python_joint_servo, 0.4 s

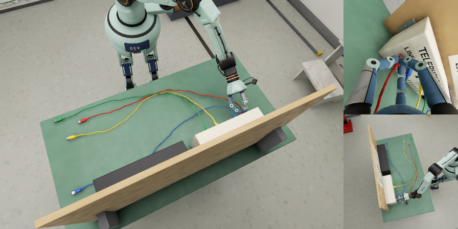R joints -43 57 83 51 -42 28, 611 442 86, 89 16 -43, 36 -82 44, 4, tips 0 -14 145, 2 1 144, -11 8 145. Torso joints 277. Base. Camera 972 -43 1018, -40 13 -91, 22 97 4
arm.servo_j([-0.753, 1.003, 1.447, 0.891, -0.735, 0.495])
arm.gripper.move(0.004)
arm.move_thumb(0.000, -0.014, 0.145)
arm.move_index(0.002, 0.001, 0.144)
arm.move_middle(-0.011, 0.008, 0.145)
torso.move(0.277)
base.move(0.000, 0.000, 0.000)

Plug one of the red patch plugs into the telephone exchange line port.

arm.servo_j([-0.740, 1.033, 1.378, 0.910, -0.704, 0.458])
arm.gripper.move(0.011)
arm.move_thumb(0.000, 0.008, 0.132)
arm.move_index(-0.014, -0.008, 0.132)
arm.move_middle(0.013, -0.011, 0.125)
